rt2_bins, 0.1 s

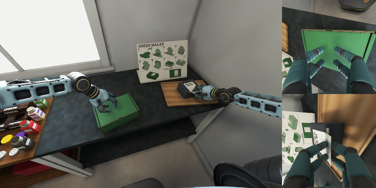R 528 -513 87, 77 4 -64, -64 -3 -77, 0, tips 19 -8 129, 19 3 129, -19 3 129, -19 -8 130. L 513 45 135, 9 -36 -93, -21 90 -37, 23, tips 19 20 131, 19 -20 131, -19 -19 131, -19 19 131. Base. Head -15 47. Camera 130 -22 612, 66 -18 -73, -26 -97 0

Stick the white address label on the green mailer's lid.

0 130 128 133 128 128 128 254 128 128 128 128 128 128 128 128 128 128 128 128 128 128 128 128 128 128 202 128 128 128 128 128 128 128 128 128 128 128 128 128 128 128 128 128
